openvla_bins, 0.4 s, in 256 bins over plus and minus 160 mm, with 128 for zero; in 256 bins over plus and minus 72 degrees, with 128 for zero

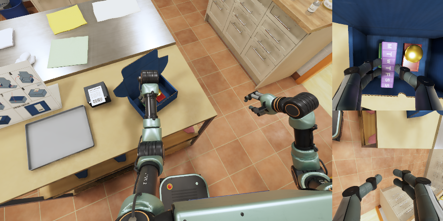R 399 -33 766, -20 -7 98, -39 -91 -14, 24, tips 0 -21 145, 12 20 147, -12 20 146. L -103 -73 920, -13 29 95, 76 -58 28, 25, tips 0 23 145, 12 -20 146, -12 -20 146. Base. Camera 1780, 2 -41 -91

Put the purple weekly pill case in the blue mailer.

128 128 128 128 128 128 49 128 128 128 128 128 128 128 128 128 127 142 158 128 128 128 21 128 128 128 128 128 128 128 128 128 128 128 128
